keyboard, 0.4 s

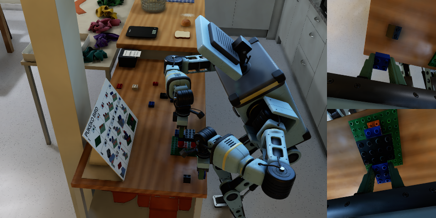R 102 1070 1166, -1 100 1, -9 1 -100, 30. L 177 1090 930, 0 100 0, 8 0 100, 30. Base. Camera 1164, 1 62 78, 100 -1 0

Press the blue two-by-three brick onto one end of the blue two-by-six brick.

R> d2 f5 x30 L> x30
